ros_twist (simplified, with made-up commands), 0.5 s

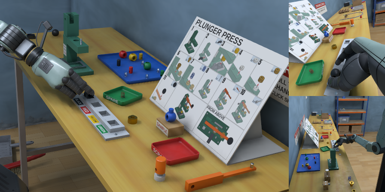R 169 -582 54, 71 -29 -65, -38 -93 0, 25, tips 20 25 149, 20 86 150, 8 52 89, -13 48 79. Camera -740 -1565 623, 71 58 -40, 65 -75 6

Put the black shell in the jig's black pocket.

twist: {linear: {x: -0.003, y: 0.000, z: -0.001}, angular: {x: -0.07, y: -0.17, z: 0.01}}
gripper: {position: 0.025}
thumb: {thumb_x: 0.000, thumb_y: 0.000, thumb_z: 0.000}
index: {index_x: 0.000, index_y: 0.000, index_z: 0.000}
middle: {middle_x: 0.000, middle_y: 0.000, middle_z: 0.000}
ring: {ring_x: 0.000, ring_y: 0.000, ring_z: 0.000}
